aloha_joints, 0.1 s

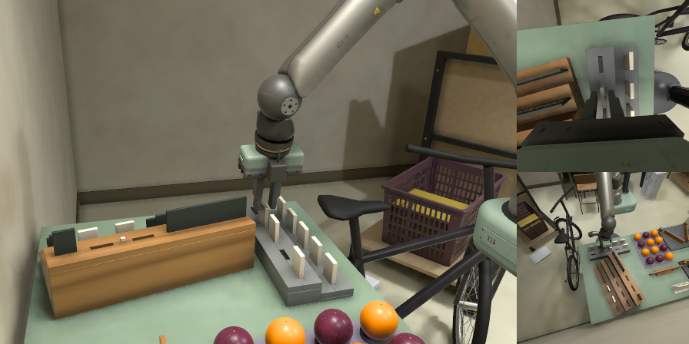R joints 38 37 23 106 142 -42 100, 514 -222 87, 0 -20 -98, -100 0 0, 20. Torso joints 538. Camera 811 606 501, -30 -88 -37, -95 30 4
[0.666, 0.642, 0.399, 1.848, 2.473, -0.730, 1.738, 0.18, 0.538]

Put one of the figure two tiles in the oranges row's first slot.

[0.656, 0.660, 0.385, 1.852, 2.458, -0.708, 1.753, 0.18, 0.538]
